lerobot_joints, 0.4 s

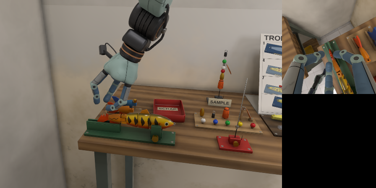R joints 18 29 106 51 34 48, 539 -71 951, 36 31 -88, -23 -89 -40, 26, tips 0 -21 147, 19 10 146, -19 10 147. Torso joints 288. Base. Camera 31 216 1207, 71 -59 -37, -63 -77 2
{"j1.pos": 17.9, "j2.pos": 28.7, "j3.pos": 105.9, "j4.pos": 51.5, "j5.pos": 34.0, "j6.pos": 47.7, "grip.pos": 19, "thumb_x.pos": 0.0, "thumb_y.pos": -21.0, "thumb_z.pos": 146.9, "index_x.pos": 18.5, "index_y.pos": 10.3, "index_z.pos": 146.2, "middle_x.pos": -18.5, "middle_y.pos": 10.5, "middle_z.pos": 146.6, "t1.pos": 288.5, "forward.pos": 0.0, "left.pos": 0.0, "turn_left.pos": 0.0}

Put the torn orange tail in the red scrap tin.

{"j1.pos": 17.7, "j2.pos": 28.3, "j3.pos": 107.4, "j4.pos": 54.9, "j5.pos": 33.4, "j6.pos": 46.3, "grip.pos": 19, "thumb_x.pos": 0.0, "thumb_y.pos": -21.0, "thumb_z.pos": 147.0, "index_x.pos": 18.8, "index_y.pos": 10.5, "index_z.pos": 146.3, "middle_x.pos": -19.3, "middle_y.pos": 11.0, "middle_z.pos": 145.8, "t1.pos": 288.5, "forward.pos": 0.0, "left.pos": 0.0, "turn_left.pos": 0.0}
